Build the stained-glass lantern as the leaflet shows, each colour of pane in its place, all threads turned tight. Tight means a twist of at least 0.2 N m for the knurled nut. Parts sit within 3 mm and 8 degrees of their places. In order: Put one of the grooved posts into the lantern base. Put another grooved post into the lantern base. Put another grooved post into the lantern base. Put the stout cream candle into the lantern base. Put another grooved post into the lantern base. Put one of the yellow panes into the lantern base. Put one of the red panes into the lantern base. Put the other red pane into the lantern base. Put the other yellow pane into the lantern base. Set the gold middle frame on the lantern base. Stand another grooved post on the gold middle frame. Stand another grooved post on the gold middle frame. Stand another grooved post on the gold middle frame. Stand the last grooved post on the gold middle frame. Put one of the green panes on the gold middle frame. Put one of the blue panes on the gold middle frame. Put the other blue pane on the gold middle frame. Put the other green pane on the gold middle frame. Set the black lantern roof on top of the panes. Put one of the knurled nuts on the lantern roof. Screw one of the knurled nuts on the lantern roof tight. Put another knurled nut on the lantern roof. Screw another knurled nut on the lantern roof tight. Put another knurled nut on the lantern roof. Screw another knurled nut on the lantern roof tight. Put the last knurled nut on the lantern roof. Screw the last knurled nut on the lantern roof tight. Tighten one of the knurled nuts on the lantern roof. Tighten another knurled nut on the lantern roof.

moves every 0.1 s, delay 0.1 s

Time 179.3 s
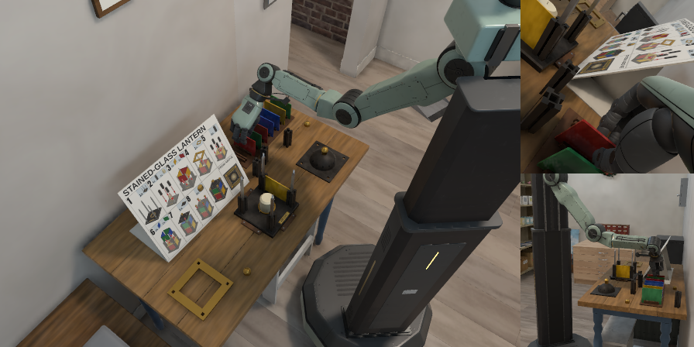C553 R487797526485599504442495419012t520541649i530571650m508572649r487548580e575730497

Rt500504500i500498500m500498500
Rt500505500i500496500m500496500
Rt500505500
Rt499505500i500496500m500496500
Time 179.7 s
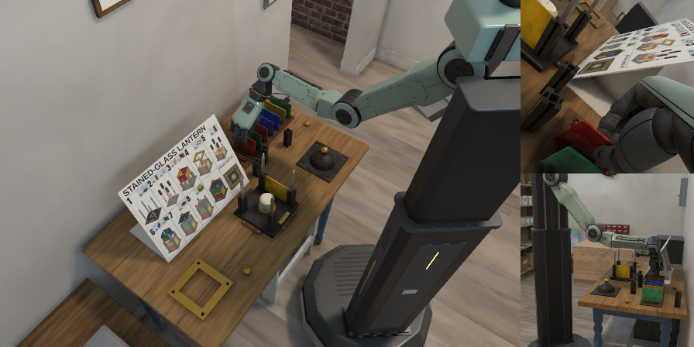C553 R487797526485599504442495419005t520545649i530568650m508569649r487548580e575730497

Rt499505500i500496500m500496500
Rt500500499i500498500m500496500
Rt500504498m500499499
Rt501512496i499496498m500497498r500500497
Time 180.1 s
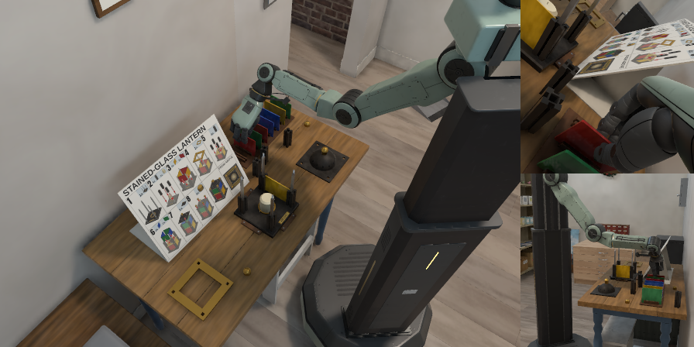C553 R487797526485599504442495419001t520546649i531566650m508566650r487548580e575730497

Rt502520493i498493497m500494496r500500496
Rt502519493i498492496m500493496
Rm499492496r500500497
Ri499491497r500500497
